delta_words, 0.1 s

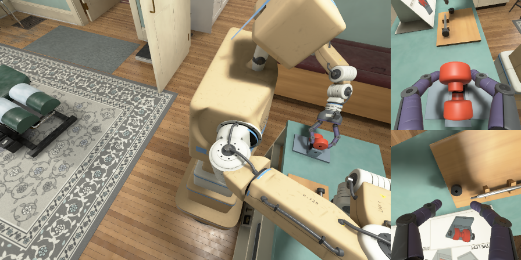R 459 719 88, 17 97 -15, 65 0 76, 51, tips 0 -34 146, 0 34 147. L 577 704 420, -23 67 -71, -92 8 38, 49, tips 0 32 146, 0 -33 147. Base. Camera 1656, 2 82 57, 100 -2 0

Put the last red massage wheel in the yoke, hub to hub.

R right 0 close 7t500502500i500497500 L down 15 tipaway 0 close 14t500471490i500542483 B500500500
